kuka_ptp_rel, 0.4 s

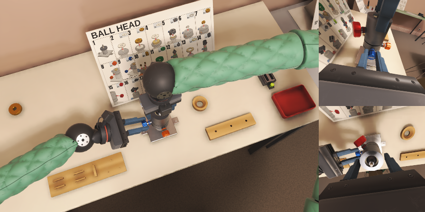R joints 110 30 -93 119 108 -88 80, 588 17 155, 0 0 -100, 14 -99 0, 70. L joints 97 64 -105 132 140 -20 122, 583 77 84, 8 -94 -34, -100 -8 0, 22. Torso joints 463. Camera 295 99 950, 36 -10 -93, -26 -97 0

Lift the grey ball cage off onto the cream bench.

R: PTP_REL {A1 1.68, A2 -0.15, A3 -1.74, A4 -0.12, A5 0.95, A6 1.22, A7 20.90}
R: GRIP(48.8)
L: GRIP(17.3)
